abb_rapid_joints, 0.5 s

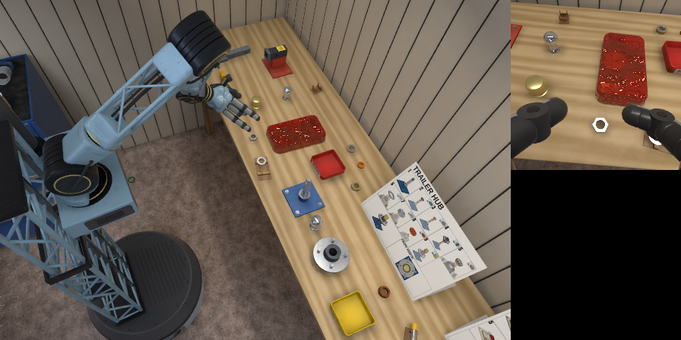R joints 8 51 42 129 42 -63 54, 701 224 1095, 79 -3 -61, -4 -100 0, 55, tips 0 -41 167, 30 121 160, 0 37 165, -30 124 157. Torso joints 716. Base. Camera 250 -709 2212, 26 46 -85, 89 -45 3
MoveAbsJ [7.8,50.7,42.4,129.3,42.3,-62.9,53.6], vmax, fine, tool0;
g_MoveTo 55.0;
Set_thumb [0.0,-41.4,167.3];
Set_index [30.3,121.4,159.9];
Set_middle [0.0,36.8,165.0];
Set_ring [-30.3,124.3,157.2];
Set_torso [716.1];
Set_base [0.0,0.0,0.0];

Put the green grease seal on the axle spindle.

MoveAbsJ [0.4,52.8,44.3,130.8,37.5,-63.8,52.4], vmax, fine, tool0;
g_MoveTo 49.2;
Set_thumb [0.0,-39.7,162.2];
Set_index [30.3,124.4,156.6];
Set_middle [0.0,37.4,164.3];
Set_ring [-30.3,124.8,157.1];
